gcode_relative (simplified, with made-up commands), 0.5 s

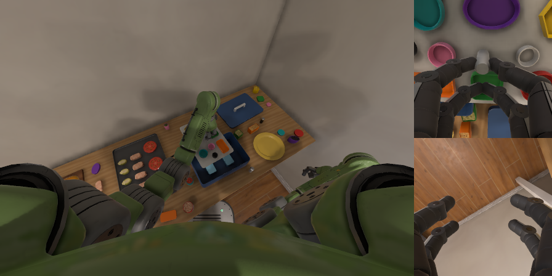R 240 -502 125, 0 0 -100, 100 -6 0, 67, tips 18 -42 147, 18 41 146, -18 42 146, -18 -42 146. L 502 -6 152, 1 0 -100, 86 51 1, 11, tips 18 13 145, 18 -14 146, -18 -5 146, -18 4 146. Base. Head 0 60. Camera 99 -2 811, 49 0 -87, 0 -100 0

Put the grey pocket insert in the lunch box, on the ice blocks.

T1 G91 G1 X0.0 Y0.0 Z0.0 A0.0 B0.0 C0.0 S67.6
T2 G91 G1 X-21.0 Y-11.1 Z0.4 A0.0 B0.3 C20.3 S0.0
